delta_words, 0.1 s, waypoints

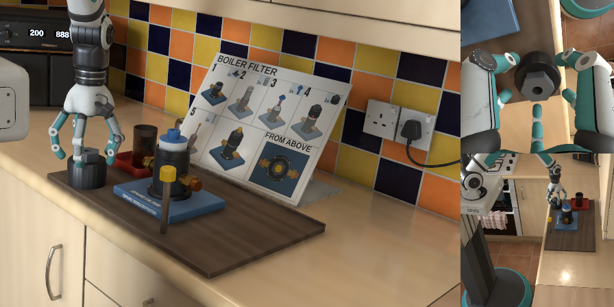R -258 396 1147, 0 100 0, -93 0 37, 90, tips 0 -54 147, 51 -17 147, 31 42 147, -31 43 147, -50 -16 147. Base. Camera 477, 3 30 95, 99 -11 0

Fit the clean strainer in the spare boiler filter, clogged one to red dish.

R down 25 away 1 ccw 3 open 3t500500500i502499500m501502500r499501500l500500500 B500500500
